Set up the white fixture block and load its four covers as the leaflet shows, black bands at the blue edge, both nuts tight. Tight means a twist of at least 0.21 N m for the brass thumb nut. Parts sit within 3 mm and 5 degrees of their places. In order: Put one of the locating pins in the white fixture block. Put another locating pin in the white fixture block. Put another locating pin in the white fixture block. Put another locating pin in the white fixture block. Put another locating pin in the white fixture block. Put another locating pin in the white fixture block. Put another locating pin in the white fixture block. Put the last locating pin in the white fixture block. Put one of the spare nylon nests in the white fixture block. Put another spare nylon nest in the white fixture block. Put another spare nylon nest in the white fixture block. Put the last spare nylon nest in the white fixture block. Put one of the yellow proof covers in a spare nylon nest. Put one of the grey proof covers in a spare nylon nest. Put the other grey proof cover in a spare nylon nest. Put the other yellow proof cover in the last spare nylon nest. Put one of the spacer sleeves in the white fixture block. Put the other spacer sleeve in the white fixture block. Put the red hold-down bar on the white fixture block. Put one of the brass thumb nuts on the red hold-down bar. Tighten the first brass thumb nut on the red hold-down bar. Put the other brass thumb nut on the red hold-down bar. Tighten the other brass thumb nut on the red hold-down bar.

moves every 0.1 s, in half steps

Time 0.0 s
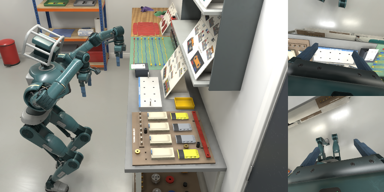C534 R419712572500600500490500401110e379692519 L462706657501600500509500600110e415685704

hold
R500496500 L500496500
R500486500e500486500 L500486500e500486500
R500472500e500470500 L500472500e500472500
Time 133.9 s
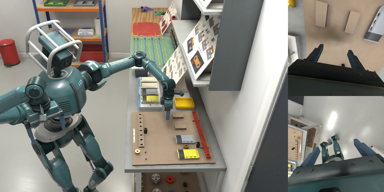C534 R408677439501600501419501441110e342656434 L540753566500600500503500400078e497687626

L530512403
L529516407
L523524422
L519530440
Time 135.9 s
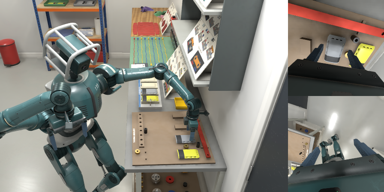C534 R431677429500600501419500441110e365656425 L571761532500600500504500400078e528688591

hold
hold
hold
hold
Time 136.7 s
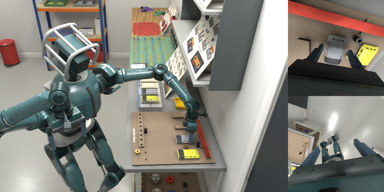C534 R430677430500600500419500441110e364656425 L570766533500600500504500400078e527690592

L498534500
L498522500
L500510500
L500504500
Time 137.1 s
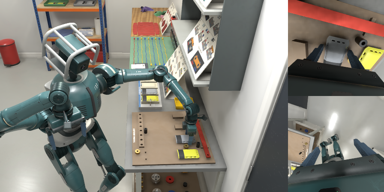C534 R430677430500600500419500441110e364656425 L570770533500600500504500400078e527692591

hold
L500500500500500500460
L500500500500500500460
L500500500500500500460
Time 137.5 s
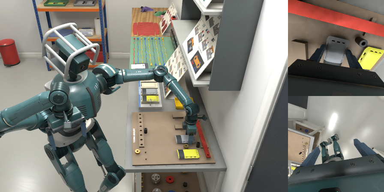C534 R430677430500600500419500441110e364656425 L570770533500600500504500400069e527692591

L500500500500500500460
L500500500500500500490
L500500500500500500490
L500498500500500500490
L500486500
L500472504
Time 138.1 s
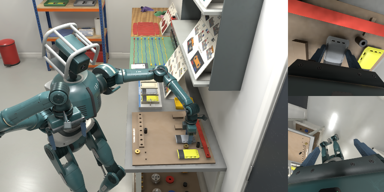C534 R430677430500600500419500441110e364656425 L570770533500600500504500400065e527692591

L491460525
L482454550
L473458575
L467466593
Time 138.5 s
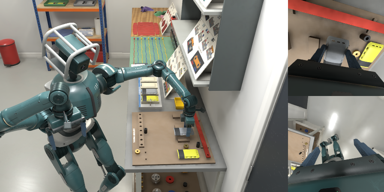C534 R430677430500600500419500441110e364656425 L566760542501600499504499400065e525688602

L462476602
L462482604
L461486606
L464488604
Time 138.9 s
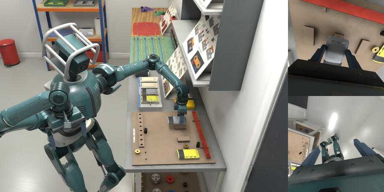C534 R430677430500600501419501441110e364656425 L558756563501600499504499400065e515689624

L463488606
L461490606502502500500
L461490606
L462490604
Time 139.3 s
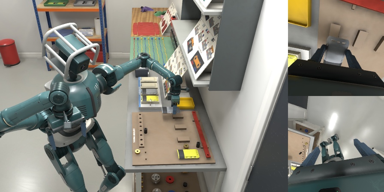C534 R430677430500600501419501441110e364656425 L550754585501600500503500400065e500695641

L464490604e417542557
L462488604
L462490604
L462490604
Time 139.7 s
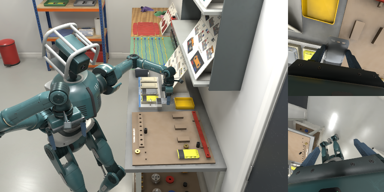C534 R430677430500600500419500441110e364656425 L542752607501600500503500400065e482704652

L464490604
L464490604
L464492604e425496519
L462490604e425482517
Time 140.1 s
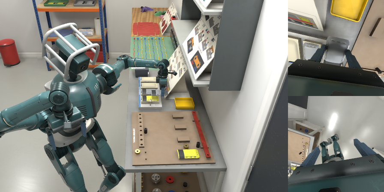C534 R430677430500600500419500441110e364656425 L535750626500600500503500400065e465707657

L464490604e430474514
L464492604500502500500e439476509
L464496600
L464502599
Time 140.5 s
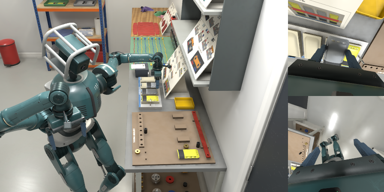C534 R430677430500600500419500441110e364656425 L526748650500600499502499400065e452702659

L465510597
L467520591e470506498
L475532572
L484542550
